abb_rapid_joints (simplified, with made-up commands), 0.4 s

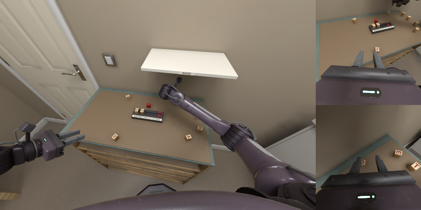R joints 47 24 -54 85 -5 -96 -89, 660 -201 991, 54 -55 -64, -73 -68 -3, 43. L joints 17 130 -65 136 19 20 -101, 383 321 1047, 63 -52 -58, -64 -77 0, 29. Torso joints 770. Base. Camera 134 -6 1480, 67 -6 -74, -9 -100 0
T_ROB_R: MoveAbsJ [47.2,24.4,-54.0,85.3,-5.2,-95.8,-88.8], v10, fine, tool0;
T_ROB_R: g_MoveTo 43.1;
T_ROB_L: MoveAbsJ [17.2,130.4,-65.0,135.9,18.5,19.6,-101.2], v10, fine, tool0;
T_ROB_L: g_MoveTo 28.9;
Set_torso [769.7];
Set_base [0.0,0.0,0.0];

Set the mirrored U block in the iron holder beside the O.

T_ROB_R: MoveAbsJ [54.7,10.6,-55.2,60.2,-2.3,-97.1,-84.7], v300, fine, tool0;
T_ROB_L: MoveAbsJ [17.2,130.5,-65.0,136.0,18.5,19.6,-101.3], v10, fine, tool0;
Set_base [0.0,0.1,0.0];
